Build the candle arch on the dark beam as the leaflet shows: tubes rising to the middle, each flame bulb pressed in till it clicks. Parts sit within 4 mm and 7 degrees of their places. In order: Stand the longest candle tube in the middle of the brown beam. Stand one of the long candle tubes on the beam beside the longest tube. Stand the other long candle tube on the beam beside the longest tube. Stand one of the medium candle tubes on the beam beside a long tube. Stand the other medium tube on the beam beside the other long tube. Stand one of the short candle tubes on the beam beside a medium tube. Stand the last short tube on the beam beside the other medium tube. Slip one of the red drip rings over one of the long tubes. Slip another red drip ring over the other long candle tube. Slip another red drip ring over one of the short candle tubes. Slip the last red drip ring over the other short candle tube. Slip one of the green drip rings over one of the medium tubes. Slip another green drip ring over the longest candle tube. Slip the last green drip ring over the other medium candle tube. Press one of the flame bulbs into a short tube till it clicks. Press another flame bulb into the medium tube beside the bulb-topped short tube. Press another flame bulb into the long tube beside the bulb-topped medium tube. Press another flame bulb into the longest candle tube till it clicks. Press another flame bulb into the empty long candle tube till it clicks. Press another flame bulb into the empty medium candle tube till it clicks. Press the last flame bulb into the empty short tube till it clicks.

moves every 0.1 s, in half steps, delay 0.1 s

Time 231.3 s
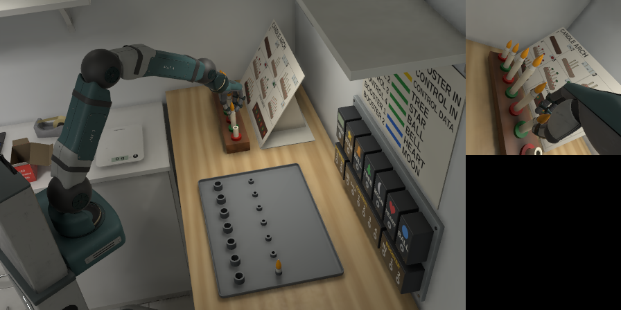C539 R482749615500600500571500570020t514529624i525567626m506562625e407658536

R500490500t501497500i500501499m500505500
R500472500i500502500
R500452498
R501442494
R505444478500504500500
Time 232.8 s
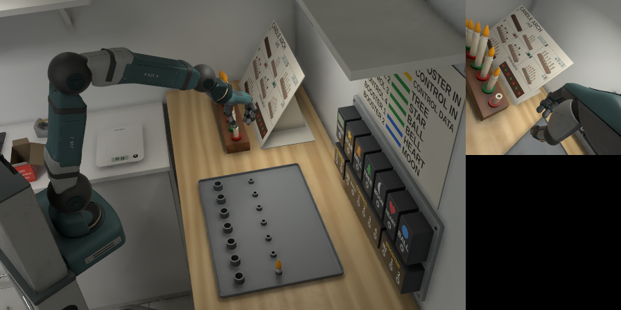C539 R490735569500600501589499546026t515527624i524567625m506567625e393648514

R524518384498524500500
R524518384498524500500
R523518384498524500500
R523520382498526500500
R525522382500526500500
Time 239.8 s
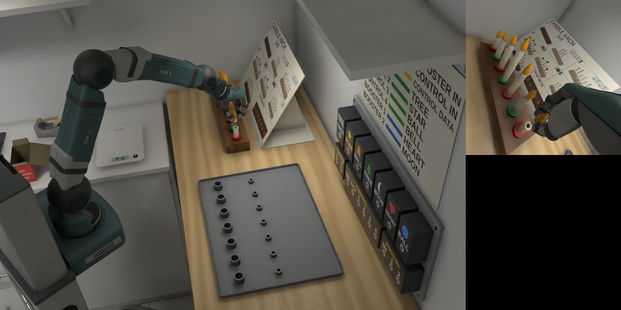C539 R484749602500600500576500565010t514532625i524557626m506557625e405655530

R500520500
R498520500
R500518500
R502510500
hold
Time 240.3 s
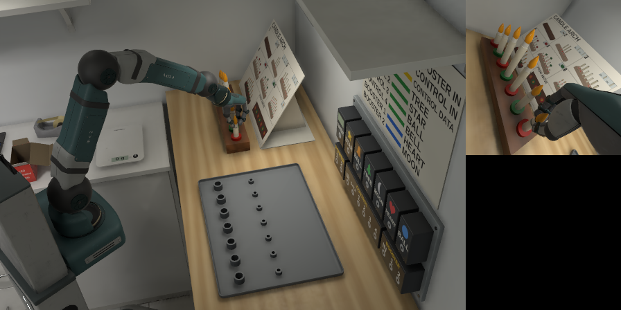C539 R484754602500600500576500565010t514532625i524557626m506557625e407656531

hold
hold
Rt502504499i499496498m500499500
Rt503511496i498492497m500496498
Rt503519493i497489495m499492496
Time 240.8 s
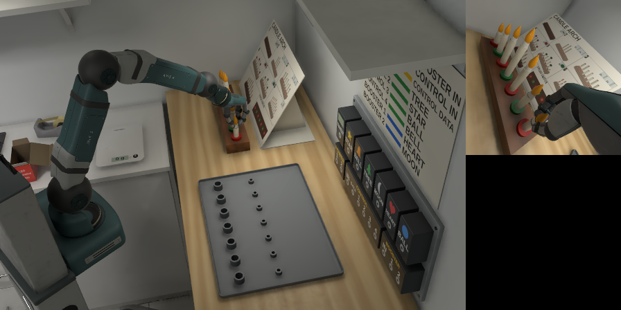C539 R484754602500600500576500565007t515534624i524557626m506555624e407656531

Rt503523491i497487495m499491496
R500502500i497486495
R500508500t503518494i498487495m500496498
R500514500t503513495i497487495m500499499
R500518500t503513496
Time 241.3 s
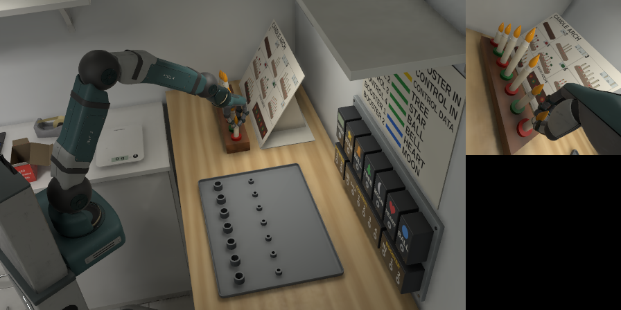C539 R484755602500600501576499565004t515536623i525557626m506553623e407657532

R500524500t503516495i496487495m500498499
R500524498t504518493i497486494m500497499
R498520498t503521492i497487495m500495498
R500510498
R500500498
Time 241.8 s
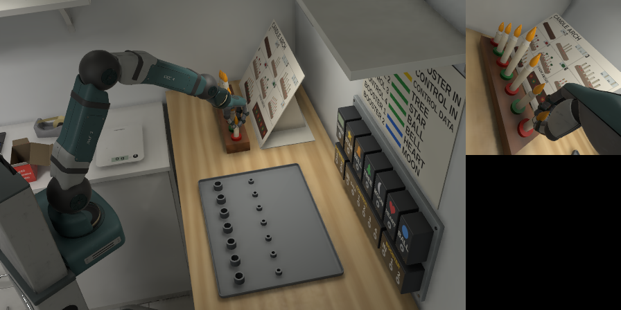C539 R484755602500600501576499564004t514537623i524558626m506553623e407657532

R500490498m500494497
R500482498
R500484500t503516494m500495498
Rt502513496i498488496m500497499
hold
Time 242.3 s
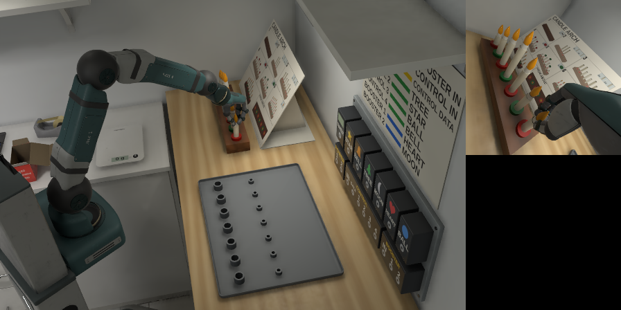C539 R484752602500600500576500565004t515536623i524558626m506553623e406656531

hold
Ri497489496m500497498
hold
hold
R500510498
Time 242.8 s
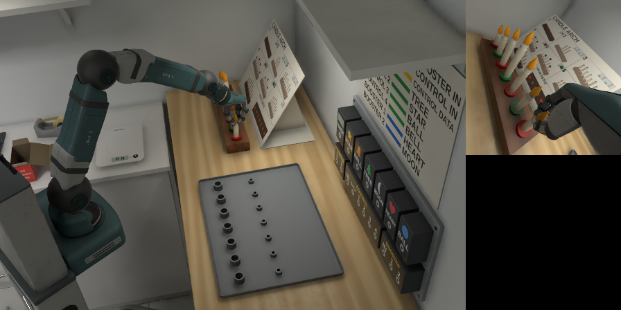C539 R484752602500600500576500565004t514536624i525558626m506553623e406656531

R500520498t502510496i498492497
R500516500t501504499i499497499m500499500
R500506500t500499500i500501500m500501500
Rt500497500i500503500m500504500
Rt500495500i500505500m500506500
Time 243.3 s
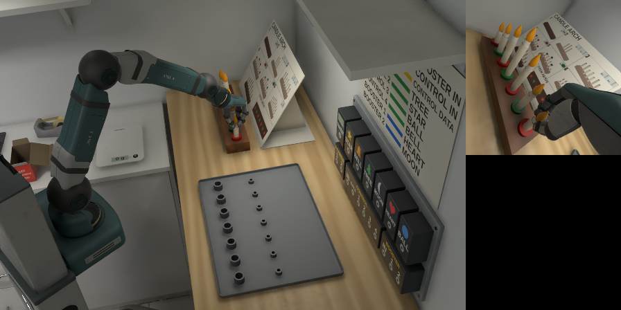C539 R484755602500600500576500565009t514533624i525560626m506555623e407657532

Rt501494500i500506499m500509501
Rt501497501i499504500m500507502
Ri499501500
R502496500t500497500i499503500m500505501
R502482500
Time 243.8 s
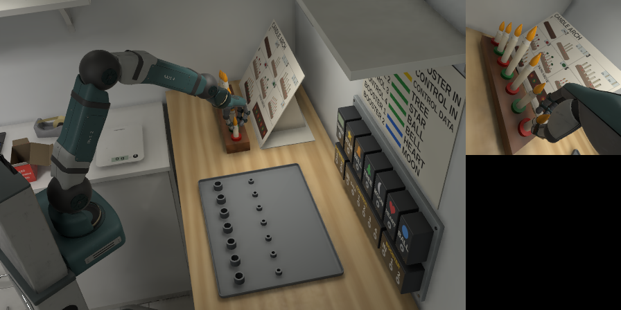C539 R484755602500600500576500565020t515529625i524565626m506564625e407657532

R500464500
R498446498
R497434492t500495500i500505500m501506500
R491430473500502500500t500488500i500512500m501513500
R486434452500506500500
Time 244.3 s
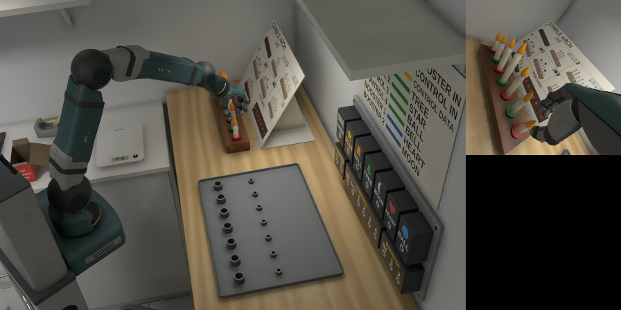C539 R483741600500600500577500564035t515522624i524572626m507572625e402653527

R480438431500508500500m500507500
R476446420500510502500
R474452414500512502500
R476460414498512502500
R483470429498508500500
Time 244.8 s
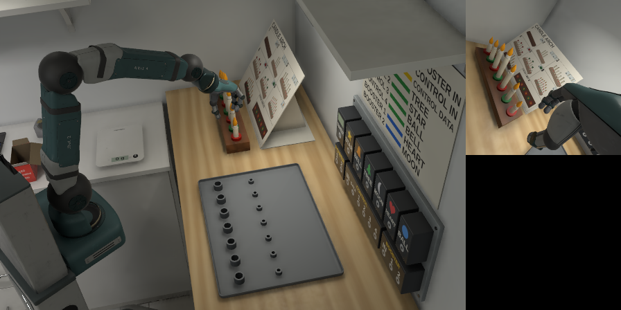C539 R477727578500600501583499556049t515515624i524579626m507579625e387646512

R488482452498506500500
R495494473
hold
hold
hold
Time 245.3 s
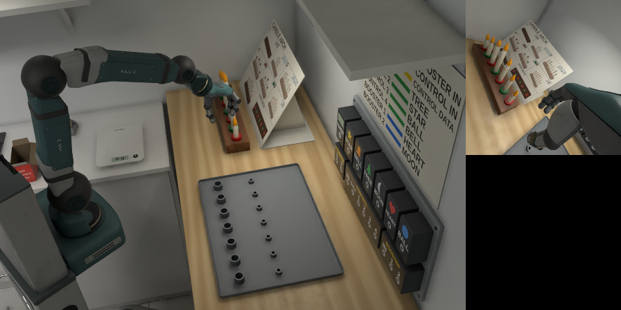C539 R475725573500600500584500554049t515515624i524579626m507579625e382646509

hold
hold
hold
hold
hold
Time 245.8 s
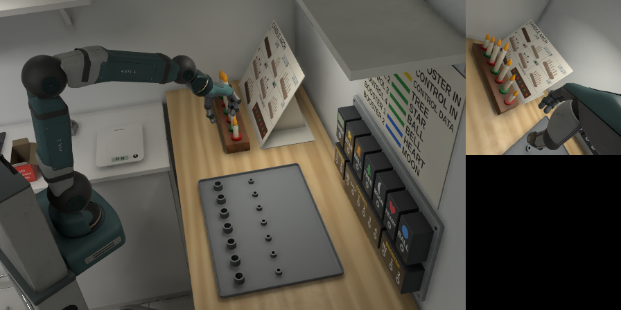C539 R475725573500600500584500554049t515515624i524579626m507579625e382646509

hold
hold
hold
hold
hold
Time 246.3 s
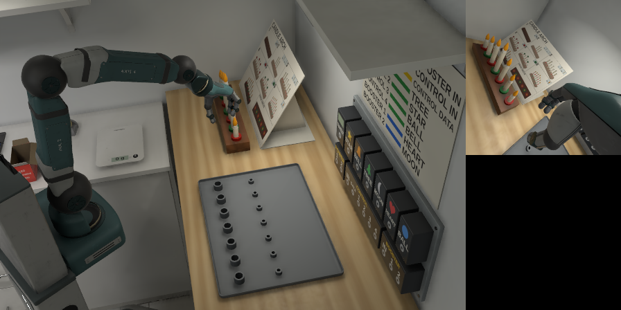C539 R475725573500600500584500554049t515515624i524579626m507579625e382646509

done
